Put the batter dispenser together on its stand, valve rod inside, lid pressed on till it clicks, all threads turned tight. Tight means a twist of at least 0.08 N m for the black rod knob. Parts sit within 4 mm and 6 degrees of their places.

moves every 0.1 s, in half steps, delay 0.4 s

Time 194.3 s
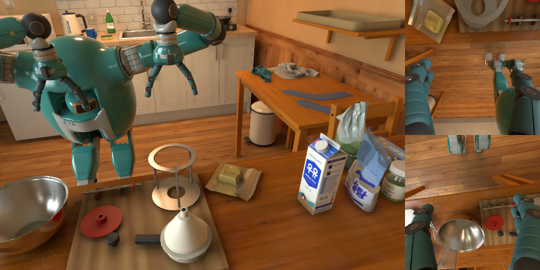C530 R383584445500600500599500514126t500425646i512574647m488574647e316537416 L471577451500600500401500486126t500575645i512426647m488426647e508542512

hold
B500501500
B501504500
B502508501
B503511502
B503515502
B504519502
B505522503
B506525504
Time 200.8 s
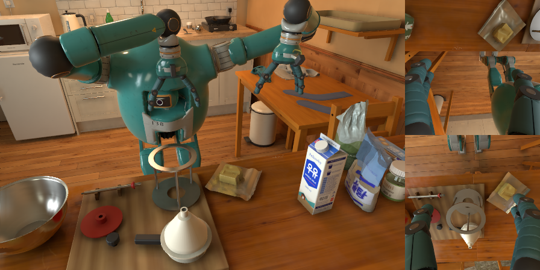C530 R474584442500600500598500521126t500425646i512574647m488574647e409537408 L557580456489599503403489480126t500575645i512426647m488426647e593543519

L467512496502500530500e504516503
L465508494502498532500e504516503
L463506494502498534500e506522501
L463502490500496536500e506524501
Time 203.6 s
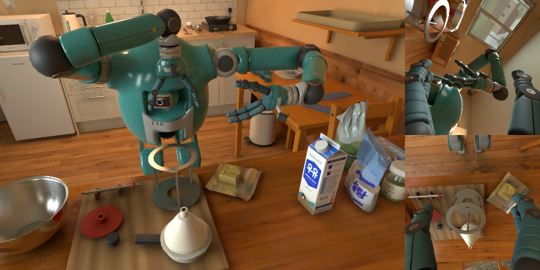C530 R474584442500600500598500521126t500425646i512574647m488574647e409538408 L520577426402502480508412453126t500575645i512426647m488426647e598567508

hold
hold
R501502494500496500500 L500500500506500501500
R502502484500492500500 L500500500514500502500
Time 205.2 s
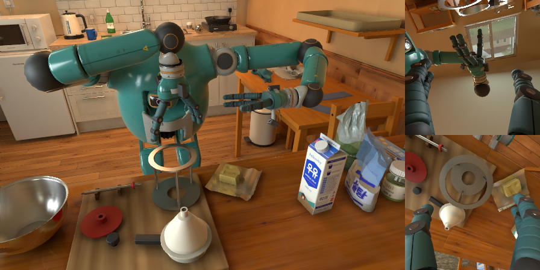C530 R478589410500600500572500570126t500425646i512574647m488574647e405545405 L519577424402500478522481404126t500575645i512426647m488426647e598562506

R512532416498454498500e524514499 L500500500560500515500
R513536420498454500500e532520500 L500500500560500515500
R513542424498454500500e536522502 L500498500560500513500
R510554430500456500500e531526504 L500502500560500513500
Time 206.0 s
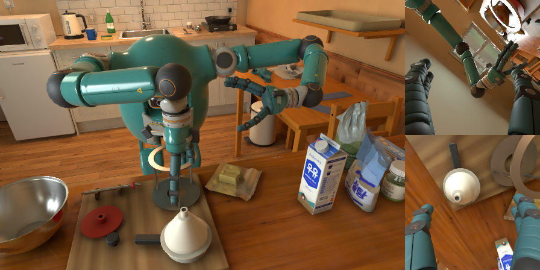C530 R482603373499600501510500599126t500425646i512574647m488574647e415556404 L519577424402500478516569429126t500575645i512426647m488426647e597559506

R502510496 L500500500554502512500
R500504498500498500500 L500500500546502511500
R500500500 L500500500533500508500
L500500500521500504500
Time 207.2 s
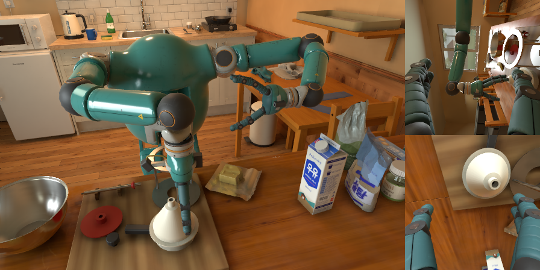C530 R484613365500600500486500599126t500425646i512574647m488574647e421561404 L519577424402500478500600500126t500575645i512426647m488426647e597557505

R475500523500462500500
R475502523500458500500
R475502523500460500500
R478500519502468500500
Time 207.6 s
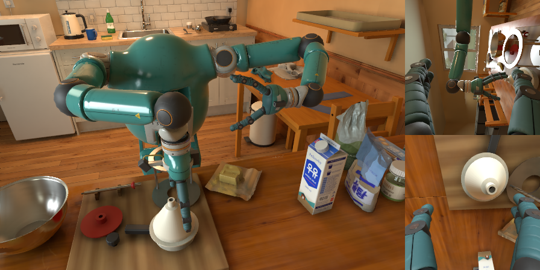C530 R481613367500600500475500597126t500425646i512574647m488574647e418561404 L519577424402500478500600500126t500575645i512426647m488426647e597557505

R484500514502476500500e478494499
R491500507500486500500
R496498502500494500500
hold
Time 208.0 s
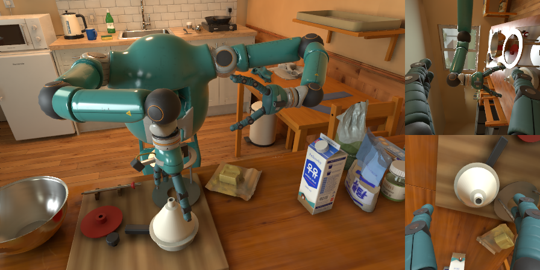C530 R476613372500600499447501585126t500425646i512574647m488574647e409562403 L519577424402500478500600500126t500575645i512426647m488426647e597557505

hold
R500514500500500500500t500504500i500496500m500496500
R500530500t500505500i500495500m500495500
R500554500
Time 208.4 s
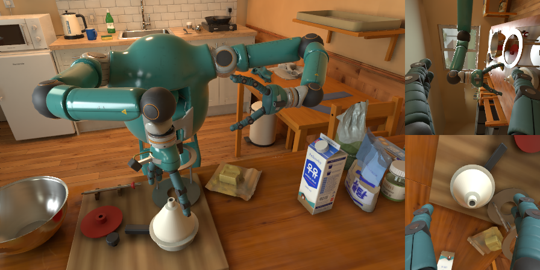C530 R474613374500600500439500579126t500425646i512574647m488574647e405562402 L519577424402500478500600500126t500575645i512426647m488426647e597557505

R502574500t500504500i500496500m500496500
R502584500t500504500i500496500m500496500
R500580500i500496500m500496500
R500560500t500503500i500496500m500496500
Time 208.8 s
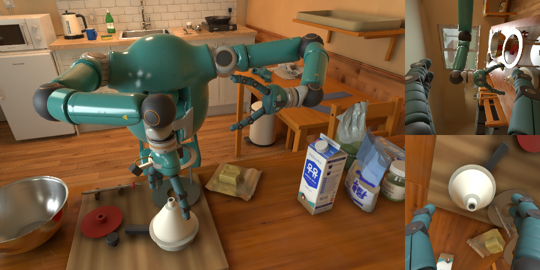C530 R474618374500600500439500579123t500429646i512569647m488569647e405563402 L519577424402500478500600500126t500575645i512426647m488426647e597557505

R500534500t500503500i500496500m500496500
R500516500i500496500m500496500
Rt500503500i500496500m500496500
Rt500503500i500496500m500496500
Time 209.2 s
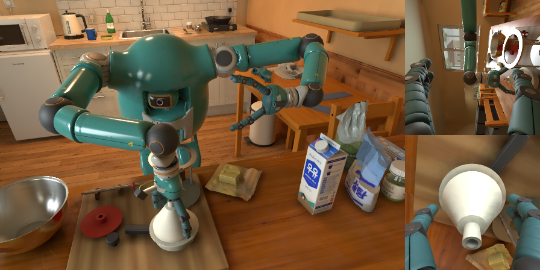C530 R474635374500600500439500579114t500434646i512564647m488564647e405573402 L519577424402500478500600500126t500575645i512426647m488426647e597557505

Rt500499500i500496500m500501500
Rt500502500i500499500m500499500
Rt500508502i500496501m500495501
Rt500514502i500491501m500490501
Rt500515502i500489501m500489501
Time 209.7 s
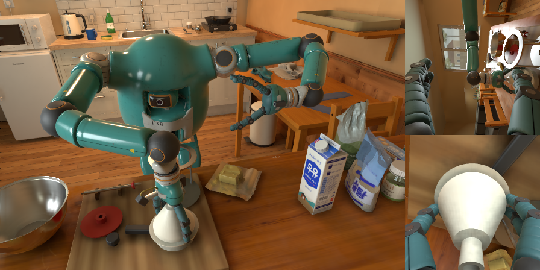C530 R474639374500600500439500579106t500436646i512559647m488560647e405575403 L519577424402500478500600499126t500575645i512426647m488426647e597557505

Rt500514501i500487501m500488501
Rt500514501
R500498500
R500488500
R500472500e496478498
R498446500502502496500
R494424501501506494500
R488408499505512487500
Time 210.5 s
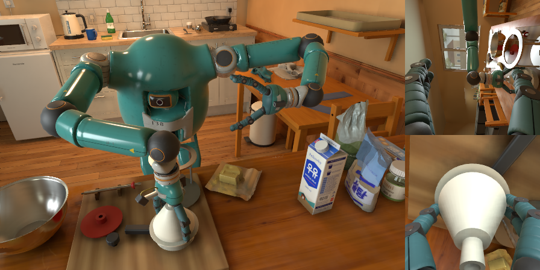C530 R474638374500600500439500579102t500439646i512558647m488559647e406575403 L519577424402500478500600500126t500575645i512426647m488426647e597557505

R486398502508518479500
R480394502511524473500
R474396503512526468500e430468508
R466400504516528468500e427472513
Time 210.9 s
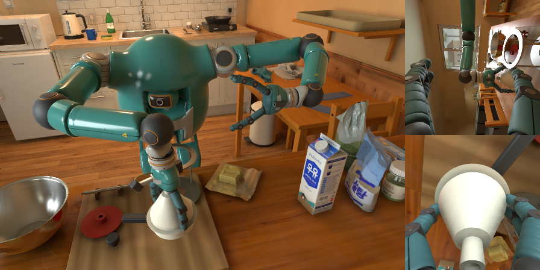C530 R473625374504600501442502581102t500439646i512558647m488559647e403569402 L519577424402500478500600499126t500575645i512426647m488426647e597557505

R463402507518528468500e425480517
R457410507520528467500
R447414510521526469500
R439420513523524471500
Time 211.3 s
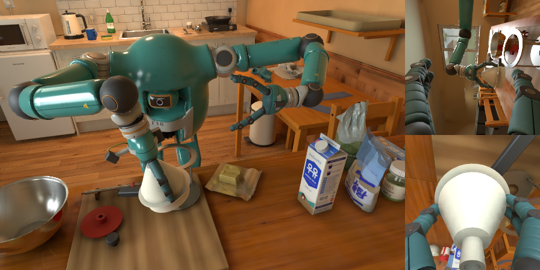C530 R469602374526596506459506591102t500439646i512558647m488559647e390562403 L519577424402500478500600499126t500575645i512426647m488426647e597557505

R433430514525524471500
R425442517527522471500e417500544
R420450522527520471500e412502555
R417464526527518471500e413504563
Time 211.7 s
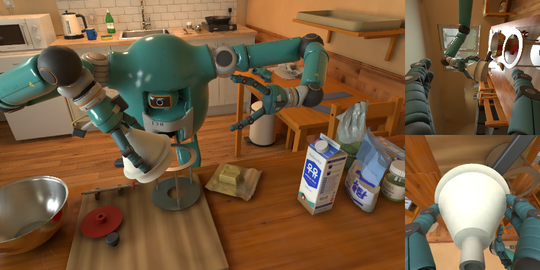C530 R459581377551586511480499598102t500439646i512558647m488559647e374559408 L519577424402500478500600500126t500575645i512426647m488426647e597557505

R417480530527516473500e412504575 L498500500
R424496537527516475500 L492500499
R433510544529514474500 L479500496
R458522549529512474500 L463498492
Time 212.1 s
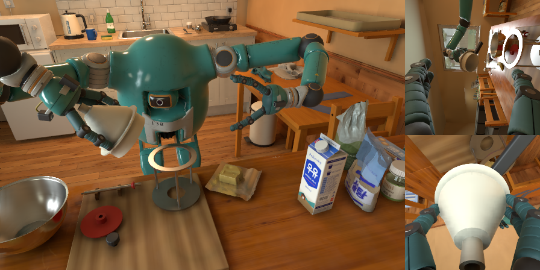C530 R442569381571569516495483598102t500439646i512558647m488559647e355559418 L519577424402500478500600500126t500575645i512426647m488426647e597557505

R486532552529510476500 L448500486
R514532547526508479500e476510537 L442502487
R533526536522506481500e487542512 L444500487
R542524533524506481500e492562499 L444500487
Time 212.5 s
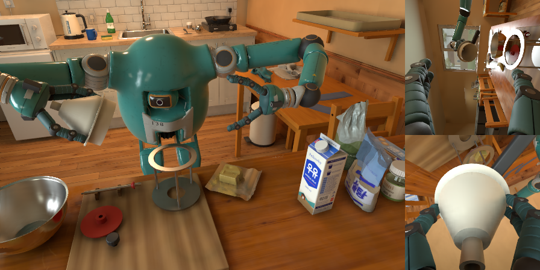C530 R427568390585549518501463593102t500439646i512558647m488558647e337559436 L516577423402500478500600500126t500575645i512426647m488426647e597558505

R560522533530506478500e502588486 L436502484e493526457
R579518535533504476500e515614476 L425500483
R582512528531504474500e529616472 L425498483
R575512523530504478500e537608475 L436502486
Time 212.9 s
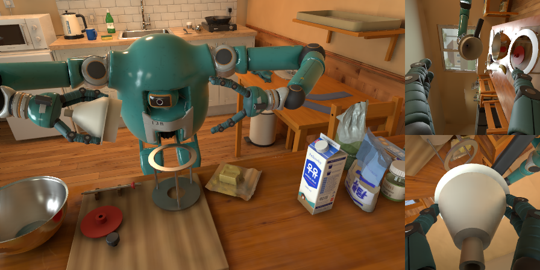C530 R432574400593531521499447585102t500439646i512558647m488558647e330561445 L503577420402500478500600499126t500575645i512426647m488426647e597564498

R556506517522502483500e536582482 L455498491
R537502510513500490500e529554487 L471500495
R517500504505500495500e515528494 L488500497
R504500502
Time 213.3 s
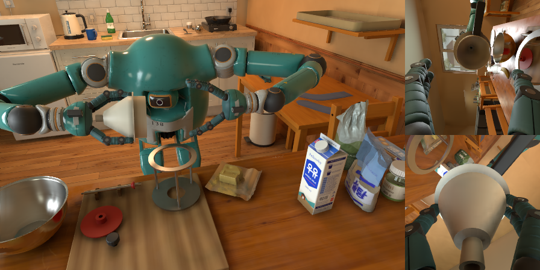C530 R448577407597509522491429570102t500438646i512558647m488558647e333583441 L488577417402500478500600499126t500575645i512426647m488426647e595571486

hold
hold
L492500497t500495500i500505500m500505500
L479500492
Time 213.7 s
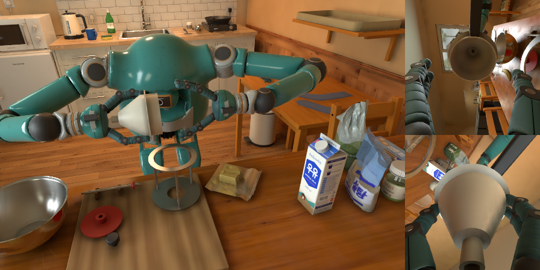C530 R455578408598500522486424563102t500438646i512558647m488558647e339596438 L482577416402500478500600499126t500575645i512426647m488426647e593573480

L460502489500498500500t500495500i500505500m500505500
L444502487t500496500i500504500m500504500
L442500487t500496500i500505500m500505500
L448500486502500498500i500504500m500504500
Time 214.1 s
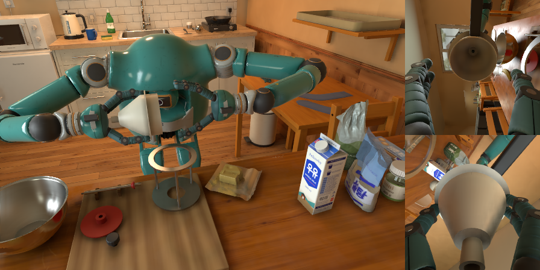C530 R455578409598500522486424564102t500438646i512558647m488558647e339596438 L481577415402500478500600500126t500572646i512429647m488429647e593573480

L467500492t500497500i500504500m500504500
L483500496i500504500m500504500
Lt500497500i500504500m500504500
Lt500497500i500504500m500504500
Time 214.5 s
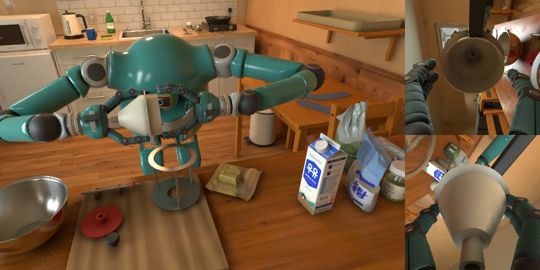C530 R455578409598500522486424564102t500438646i512558647m488558647e339596438 L469577412403500478500600500114t500567646i512435647m488435647e588575470

Lt500497500i500504500m500504500
Lt500499500i500499500m500499500
Lt500496501i500503501m500503501
Lt500490502i500507501m500507501
Lt500486502i500511501m500512501
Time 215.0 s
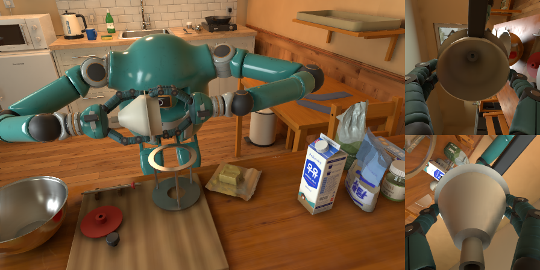C530 R455578409598500522486424564103t500438646i512557647m488558647e339596438 L466577411403501478501600500105t500563646i512440647m488440647e585574466

Li500511501
Lt500486501i500512501m500512501
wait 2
R500500500t500513501i500490501m500490501
Rt500506502i500497502m500497502
Rt500496502i500507502m500506502
Rt500489501i500510501m500511501
Rt500489500i500514499
Rt500494499i500510498m500509498
Rt500496498
Rm500504499
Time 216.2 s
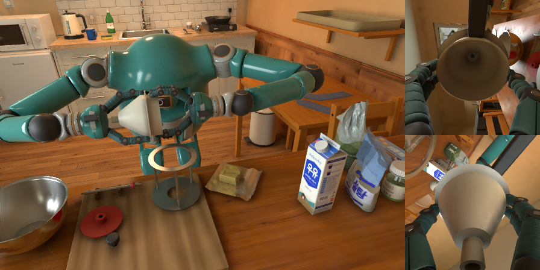C530 R455578408598500522486424564106t500437647i512560648m488560648e339596438 L466577411403501478501600500102t500561646i512442647m488441647e585574466

Rt500498499
R494500499t500508500i500492500m500492500
R483500496t500513500i500488500m500488500 L504500502
R465502492500500502500t500512500i500489500m500489500e492516519 L510500503
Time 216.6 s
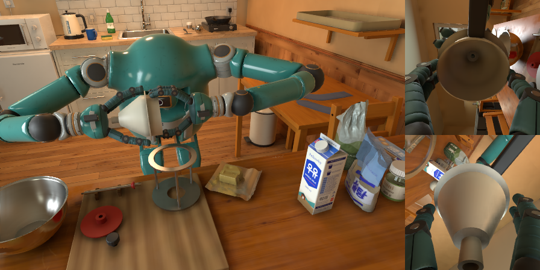C530 R455578409598500522486424564126t500427646i512573647m488572647e339596438 L466577411403501478501600500102t500561646i512442647m488442647e585574466

R446502488497500504500t500509499i500490499m500490499e493526527 L519498506
R434506488491498509500t500506500i500489500m500490500e489522529 L523496505
R430514488486498516500t500505500i500489500m500490500e485506526 L523494505500500498500
R437526493479498525500t500506500i500488500m500489500e478482521 L521488506499500490500
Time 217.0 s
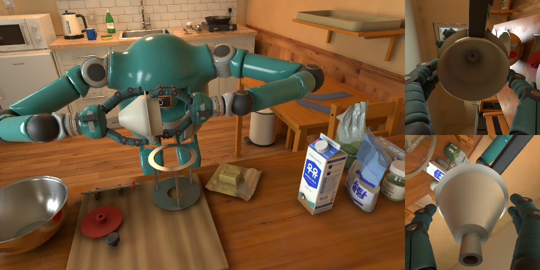C530 R453578408598500522486424564116t500433646i512566647m488566647e339596439 L466577412403501478501600500102t500561646i512442647m488442647e586574466

R448534500470496534500t500507500i500489496m500489498e473454513 L515472504498500482500
R459542507465492540500t500508500i500489492m500489494e475442507 L508460503497502474500
R465550510465490542500t500508500i500487485m500488488e479442507 L502450502498502468500e489390505
R467552512465488542500t500508497i500488488m500488486e483444506 L500444500498502464500e480394504
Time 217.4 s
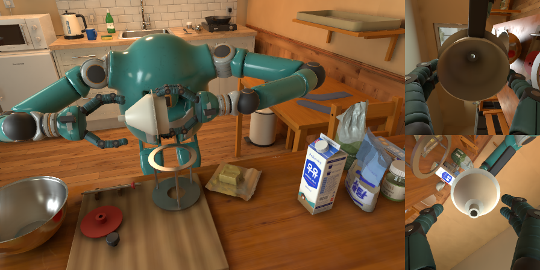C530 R440580406597509522491427568094t500443646i512553647m488554647e336600445 L471577413403502477502600500102t500561646i512442647m488442647e588573470

R469558514465484544500t500508493i500490492m500489490e486444502 L498440500497504460500e476400503
R471562513466482548500t500509490i500497497m500497495 L498442500497504458500
R473562513466480548500t500513487i500497499m500498498 L498460500497504460500
R476562515467478548500t500511490m500497499 L498484500497504462500
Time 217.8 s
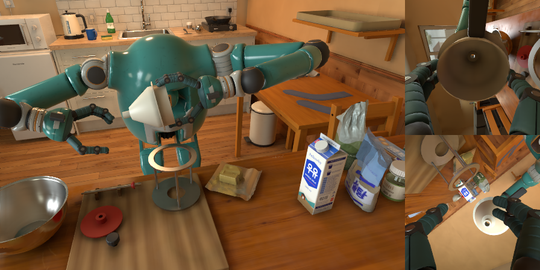C530 R429590407589541520506446584069t500451646i512537639m488538641e331589448 L473569413404520478521598498102t500561646i512442647m488442647e588553472

R478566517471476548500t500508494i500498500 L498514500499506460500
R480568517474474551500t500498504 L496540500499510456500
R482570514476472551500t500497505i500496499m500496499 L496558498500512452500
R483568512480472549500t500499499i500499500m500499500 L496568498500512450500
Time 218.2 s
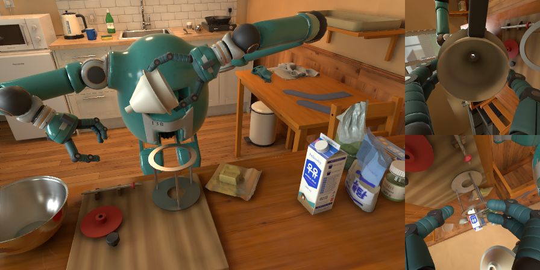C530 R422604409565574515508473596048t500464635i512528631m488530631e329577448 L473559414414547480549587494102t500561646i512442647m488442647e581533472

R487558510483476544500t500502496e538528449 L494572499502514447500
R493546507486480536500t500503496i500502500e537524455 L494572499504516447500
R497532504493486523500i500501500m500501500 L494572501506516447500
R498520504496492515500t500502499 L494572501506516447500
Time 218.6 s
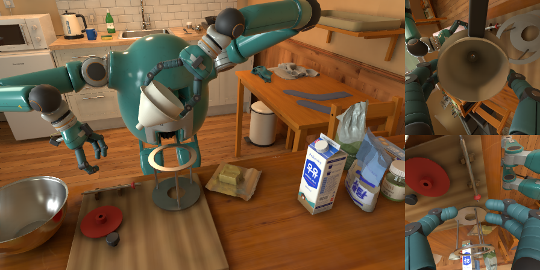C530 R417620413530595508494494600041t500468634i512526631m488526630e333574441 L473567414434573485575566489102t500561646i512442647m488442647e572524466

Rt500502500 L494566499506516453500
R500502500 L494558499505514459500
L496540500505508471500
L498524500504506483500
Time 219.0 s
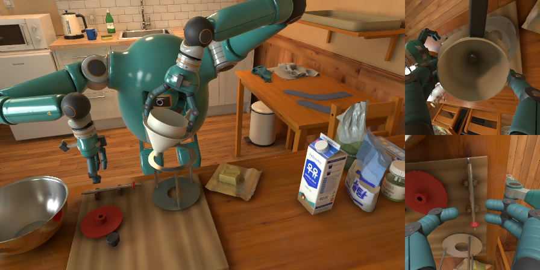C530 R414630414503600501480500598038t500471630i512526630m488526630e340580432 L473584414467594494593531480102t500561646i512442647m488442647e555517455

L500510500501502494500
hold
hold
hold
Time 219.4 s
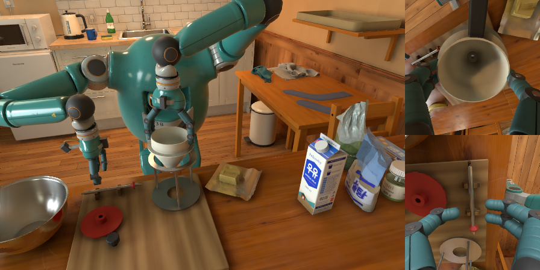C530 R414631414500600500478500598037t500472629i512526630m488526630e341581431 L473597413497600499596503471102t500561646i512442647m488442647e538516447

R500502500i500499500
R504508502t500505500i500495500m500495500 L500504502t500482501i500513501m500513501
R508518501 L500510502502500500500m500514501
R512534501500498500500i500495500 L500516500i500514501
R512548501t500503500i500495500m500495500 L500520500502500498500
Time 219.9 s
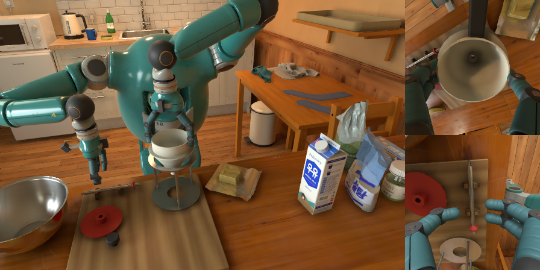C530 R414631414500600500478500598037t500473629i512526630m488526630e341581431 L473598413500600500596500471102t500561646i512442647m488442647e536517446

R510554501i500495500m500495500 L500524500
R508550499t500502500i500495500 L500522500
R504534500t500503500i500495500m500495500 L500518500
R500520500t500504500i500495500m500495500 L500514500
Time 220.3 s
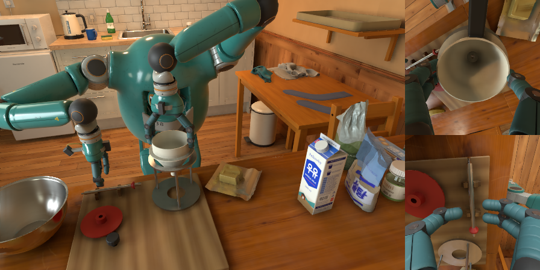C530 R415636414500600500478500597028t500477630i512522630m488522630e343584430 L473600414500600501596500471102t500561646i512442647m488442647e536518445

R500508500t500504500i500495500 L500510500
Rt500504500i500495500m500495500 L500506500
Rt500504499i500495500m500495500
Rt500504499i500495500m500495500
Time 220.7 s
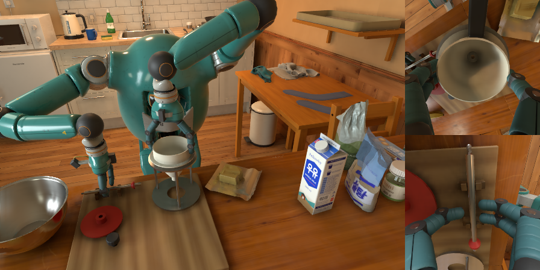C530 R417646414500600500478500597020t500479630i512516630m488517630e344591430 L473605414501600501596500471102t500561646i512442647m488442647e535519444

Rt500504500i500501500m500495500
Rt500504500m500501500
Rt500501499i500497498m500499499
Rt500504497i500493497m500495497
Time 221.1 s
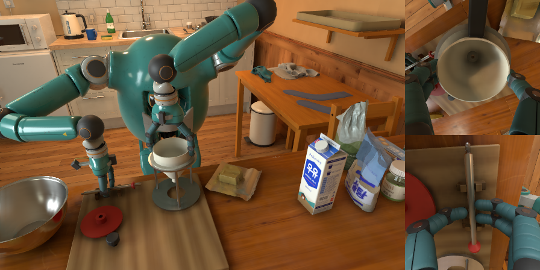C530 R417647414500600500477500597010t500484630i512511631m488511630e344591431 L473606414501600501596500471102t500561646i512442647m488442647e535520443

Rt500507495i500491496m500491496 Lt500484502
Ri500492496m500492495 Lt500488503i500509502m500510502
Rt500508495i500492496m500492496 Lt500499503i500501502m500501502
Lt500506502i500494502m500494502
Lt500510500i500489500m500490500
Lm500491499
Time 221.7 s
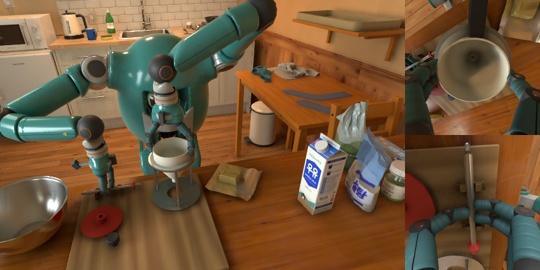C530 R417647415500600500477500597004t500488629i512509630m488509630e344591431 L473606414501600501596500471102t500561646i512442647m488442647e535520443

Lt500504499i500490498m500490498
Lt500504499
hold
L500498500t500498499i500504500m500504500
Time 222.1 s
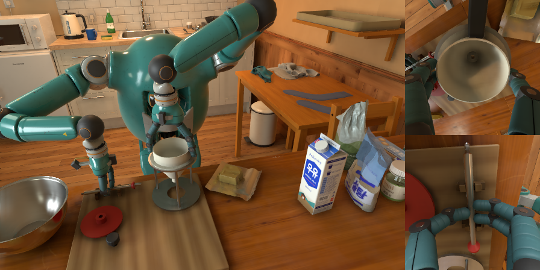C530 R417647415500600500477500597003t500488628i512508630m488508630e344591431 L473607414501600501596500471118t500569647i512434648m488434648e535520443

R500494498 L502488500t500489500i500512500m500512500
R500486498 L502474500m500512500e501486510
R502472498502506498500 L502460500500496504500t500490499i500510499m500511499e508478517
R502460500501514494500 L504452502499488510500t500493499i500510499m500511499e523480521
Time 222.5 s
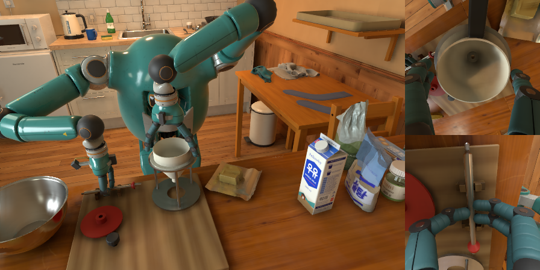C530 R417647415500600500477500597003t500488628i512508630m488508630e344591431 L473607414501600501596500471126t500574646i512426647m488426647e535520443

R502452500505526487500 L510454501498476518500t500494500i500511500m500511500
R502444500508538481500 L514464502499464526500t500495500i500512500m500512500
R504440500512550478500 L517474504502456534500t500494500i500512497m500513496
R508440501515558474500 L519482504505450540500t500492500i500512493m500512492
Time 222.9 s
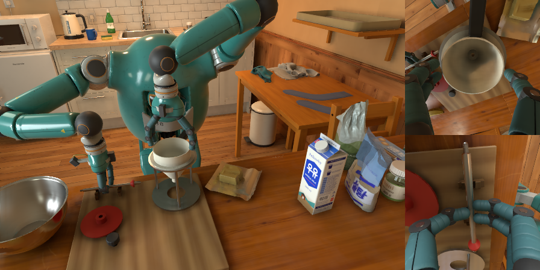C530 R417642414501600500481500598003t500488629i512508630m488508630e344589430 L473600414498600501596502473103t500561646i512441647m488442647e536517445

R512440499519560474500 L521486504509448543500t500491500i500513486m500514485
R516438498523562473500 L521486504511448545500t500491498i500512487m500510488
R518440500525560473500 L521486504515452544500t500491494i500504493m500503493
R520442500527558475500 L521486504519454544500t500491490i500503496m500502497
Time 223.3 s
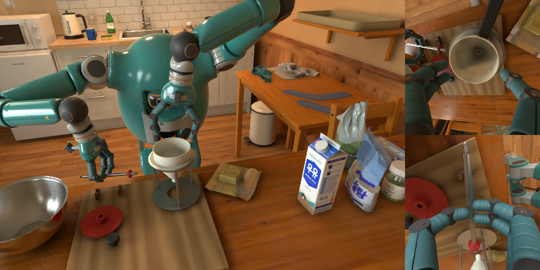C530 R418630414517599504513494599003t500488629i512508630m488508630e339582434 L476593414477597498597523502080t500554646i512456645m488457644e549516452

R520444498531554476500 L521486504521456544500t500490487m500501499
R522446497533552476500 L521488504526460545500t500491494i500501499m500501499e554532546
R524450499535550476500 L519488504530462547500t500496501i500504499m500505499e545532543
R526450499538548477500 L517486504532464549500t500502501i500501500m500501500e541534539
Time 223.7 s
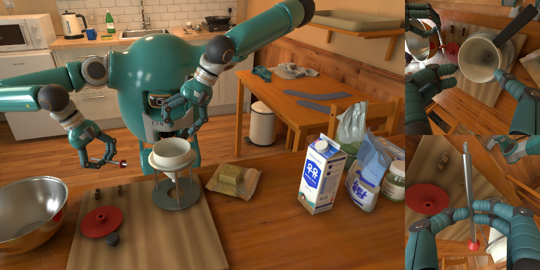C530 R422617414539592507552472580003t500488629i512508630m488508630e333574441 L479589415447585492576551540057t500542642i512468632m488468631e567521462

R526450499542546477500 L519488504534468548500t500499495e540544535
R528450499544544477500 L519488504536472548500t500498496m500499500e538550532
R530452498546540478500 L517488504538476550500t500496498i500503499m500503499e536556528
R532450498550540478500 L517486504540480552500t500499499i500499500m500499500
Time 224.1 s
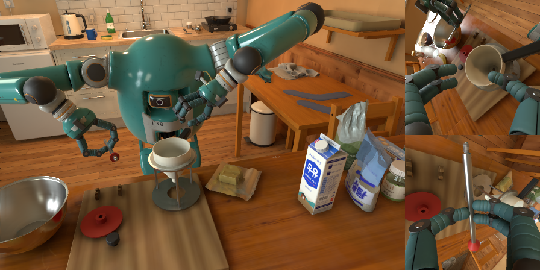C530 R428605414559580510570444544003t500488629i512508630m488508630e330569445 L483586416424564487538559571045t500533635i512471630m488471630e579529472

R536452498554538477500 L519488504542484551500i500501500m500501500
R538452499556536477500 L516488502544486549500i500498501m500498501
R538454499558532479500e503506492 L514488502537490544500t500500499
R538456499560530479500e507502489 L512490503531494537500
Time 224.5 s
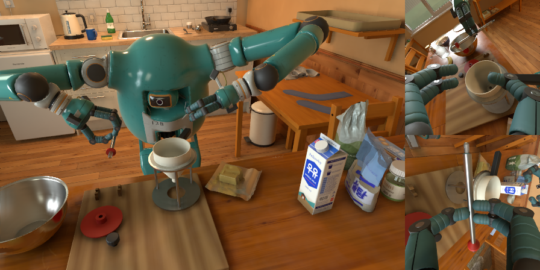C530 R435593414575565512566425498003t500488629i512508630m488508630e329567446 L487582416408536484501543590042t500531631i512472630m488472630e587539479

R542458499558526479500e510518483 L508494501521498526500
R542460499558522481500e515538476 L502496502512500515500
R544466499560518481500e524554469 L500500500507500507500
R548468498562516480500e526556469
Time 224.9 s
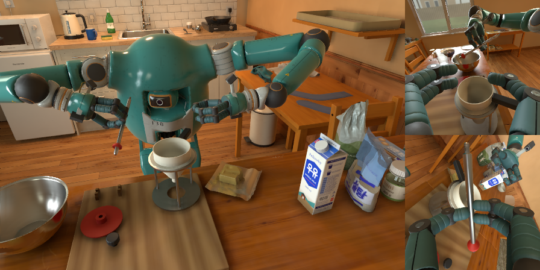C530 R444582414588546514546427449003t500488629i512508630m488508630e330568445 L490579417402509481482510598043t500531630i512471631m488471631e591549482

R550476498562512480500e530560468
R550482500558508481500i500493497m500492495e533552470
R554498500550506484500
R554516500541504487500
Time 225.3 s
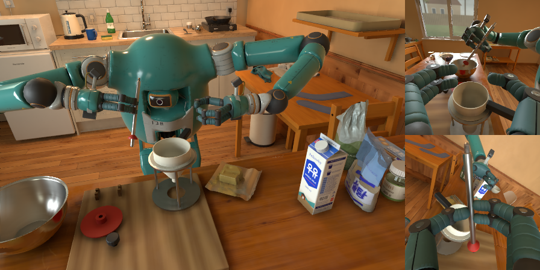C530 R454573413596525515526454415003t500488629i512508630m488508630e333575440 L491578417402500481481500598043t500531629i512470631m488470631e592552483

R548542500527502491500
R540562499516502496500
R528570499
R518570500
